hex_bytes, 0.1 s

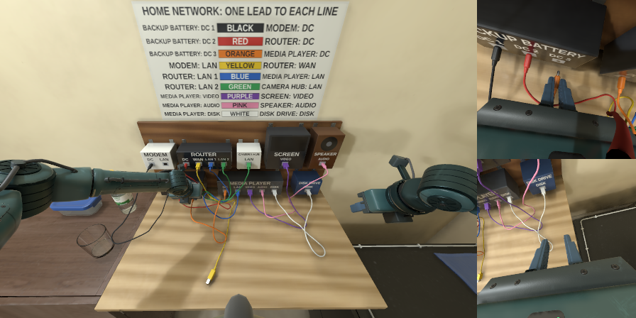R 343 372 304, 0 86 50, 100 0 0, 30. L -193 532 492, 0 87 50, 100 -1 1, 10. Base. Head 0 34. Camera 589, 0 56 83, 100 0 0

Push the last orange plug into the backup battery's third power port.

800800800800800800BA4800800800800800800FFE800800800800800
